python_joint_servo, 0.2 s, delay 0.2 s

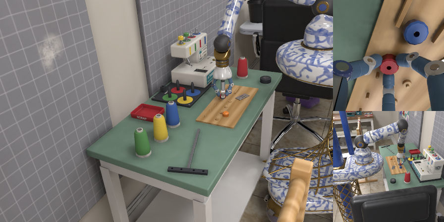R joints 7 67 44 109 -76 41 -90, 431 205 765, -1 1 -100, -100 8 1, 23, tips 0 -19 147, 17 10 147, -17 10 147. Torso joints 587. Base. Camera -97 1457 1470, 49 -71 -50, -85 -52 -10
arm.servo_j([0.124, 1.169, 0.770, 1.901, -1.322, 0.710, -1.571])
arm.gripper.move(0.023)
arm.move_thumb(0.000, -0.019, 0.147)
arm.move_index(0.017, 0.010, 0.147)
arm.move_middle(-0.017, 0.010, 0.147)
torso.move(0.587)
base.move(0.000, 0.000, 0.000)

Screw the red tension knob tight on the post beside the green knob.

arm.servo_j([0.132, 1.151, 0.783, 1.911, -1.305, 0.719, -1.580])
arm.gripper.move(0.005)
arm.move_thumb(0.000, 0.004, 0.134)
arm.move_index(-0.010, -0.006, 0.127)
arm.move_middle(0.011, -0.006, 0.127)
